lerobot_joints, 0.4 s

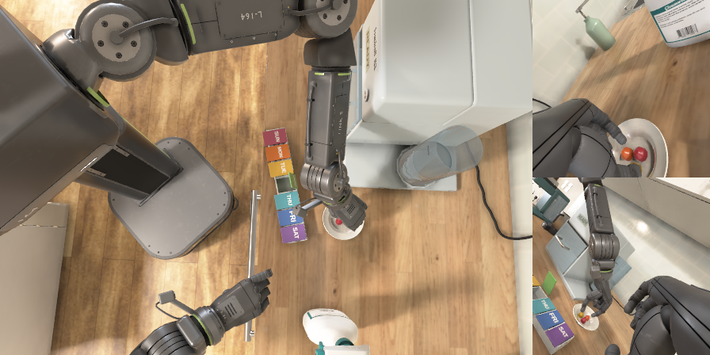R joints 86 24 -112 103 -128 3 -151, 446 119 182, 8 46 -88, 16 87 47, 25, tips 13 13 90, 13 66 91, 5 37 62, -8 33 55, -18 33 50. L joints 62 70 -99 106 26 -43 79, 487 344 44, 0 0 -100, -99 -15 0, 15, tips 13 -20 104, 13 -59 105, 5 -37 62, -8 -34 55, -18 -33 50. Torso joints 893. Camera 395 183 906, -11 11 -99, 67 74 1
{"right_j1.pos": 85.5, "right_j2.pos": 23.9, "right_j3.pos": -112.3, "right_j4.pos": 102.7, "right_j5.pos": -128.0, "right_j6.pos": 2.6, "right_j7.pos": -151.1, "right_grip.pos": 31, "right_thumb_x.pos": 13.4, "right_thumb_y.pos": 13.1, "right_thumb_z.pos": 90.5, "right_index_x.pos": 13.2, "right_index_y.pos": 65.5, "right_index_z.pos": 91.3, "right_middle_x.pos": 5.3, "right_middle_y.pos": 36.7, "right_middle_z.pos": 62.0, "right_ring_x.pos": -8.5, "right_ring_y.pos": 33.4, "right_ring_z.pos": 55.1, "right_little_x.pos": -18.1, "right_little_y.pos": 32.8, "right_little_z.pos": 50.3, "left_j1.pos": 62.1, "left_j2.pos": 69.6, "left_j3.pos": -98.5, "left_j4.pos": 105.7, "left_j5.pos": 26.2, "left_j6.pos": -43.3, "left_j7.pos": 78.5, "left_grip.pos": 19, "left_thumb_x.pos": 12.7, "left_thumb_y.pos": -19.7, "left_thumb_z.pos": 104.4, "left_index_x.pos": 12.8, "left_index_y.pos": -58.5, "left_index_z.pos": 104.9, "left_middle_x.pos": 5.0, "left_middle_y.pos": -36.7, "left_middle_z.pos": 62.4, "left_ring_x.pos": -8.1, "left_ring_y.pos": -34.1, "left_ring_z.pos": 55.2, "left_little_x.pos": -17.8, "left_little_y.pos": -32.7, "left_little_z.pos": 50.0, "t1.pos": 892.7}

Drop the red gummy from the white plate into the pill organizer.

{"right_j1.pos": 85.5, "right_j2.pos": 23.9, "right_j3.pos": -112.3, "right_j4.pos": 102.7, "right_j5.pos": -128.0, "right_j6.pos": 2.7, "right_j7.pos": -151.1, "right_grip.pos": 31, "right_thumb_x.pos": 13.0, "right_thumb_y.pos": 12.6, "right_thumb_z.pos": 90.7, "right_index_x.pos": 13.0, "right_index_y.pos": 65.4, "right_index_z.pos": 91.3, "right_middle_x.pos": 5.2, "right_middle_y.pos": 36.7, "right_middle_z.pos": 61.9, "right_ring_x.pos": -8.5, "right_ring_y.pos": 33.5, "right_ring_z.pos": 55.6, "right_little_x.pos": -17.7, "right_little_y.pos": 32.6, "right_little_z.pos": 50.8, "left_j1.pos": 59.0, "left_j2.pos": 66.6, "left_j3.pos": -98.0, "left_j4.pos": 101.6, "left_j5.pos": 22.3, "left_j6.pos": -42.0, "left_j7.pos": 82.1, "left_grip.pos": 19, "left_thumb_x.pos": 12.8, "left_thumb_y.pos": -19.5, "left_thumb_z.pos": 104.4, "left_index_x.pos": 12.7, "left_index_y.pos": -58.7, "left_index_z.pos": 104.9, "left_middle_x.pos": 5.4, "left_middle_y.pos": -36.8, "left_middle_z.pos": 62.5, "left_ring_x.pos": -8.2, "left_ring_y.pos": -34.1, "left_ring_z.pos": 55.3, "left_little_x.pos": -17.3, "left_little_y.pos": -32.9, "left_little_z.pos": 49.5, "t1.pos": 892.7}
